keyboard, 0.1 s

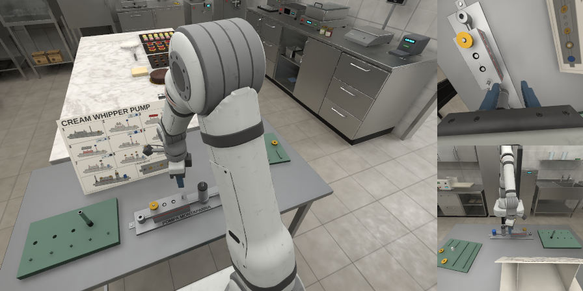R -134 604 470, 0 100 1, -10 -1 100, 42. Base. Camera 715, 0 68 73, 100 0 0

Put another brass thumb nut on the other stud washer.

> d12 f2 w13 q4
